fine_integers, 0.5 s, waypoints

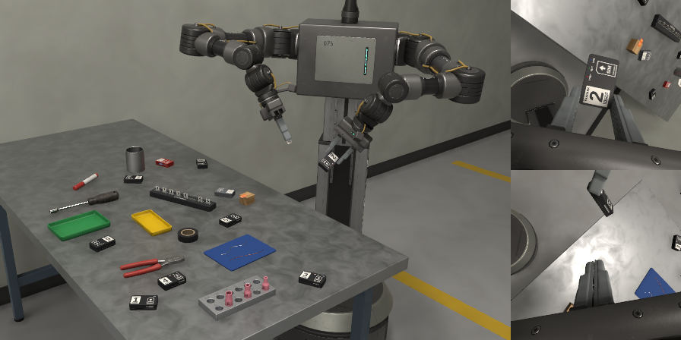R 510 -131 245, 22 51 -83, 85 31 41, 0. L 509 27 195, -8 -57 -82, -16 -80 57, 39. Base. Camera 2219 207 824, -90 -23 -37, -26 97 1
51006,-13114,24466,-15622,-24670,-8724,0,50948,2703,19543,25200,-2372,-342,3934,0,0,0

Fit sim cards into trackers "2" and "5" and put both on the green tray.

48895,-4197,27602,-12551,-25284,-10741,1,48576,4558,23386,23131,-3627,-2394,0,-27,0,6
